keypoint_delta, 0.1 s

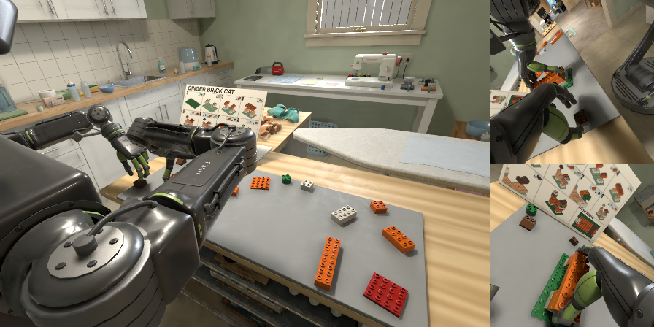R -230 427 670, -1 100 -1, 66 1 75, 96, tips 16 -21 118, 21 119 117, 4 117 119, -12 112 119, -28 107 100. L -407 430 695, 3 100 -1, -88 3 47, 46, tips 15 -16 124, 24 -77 125, 6 -77 125, -10 -40 66, -21 -39 59. Base. Camera 490, -3 51 86, 100 6 0

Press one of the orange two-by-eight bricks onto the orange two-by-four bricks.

R500510500502500498502500498t500532507i499477508m500488503r500495502l500500500 L501500501503500497495501501t500500500i500499500m500500499r500500499l500500499 B500500500
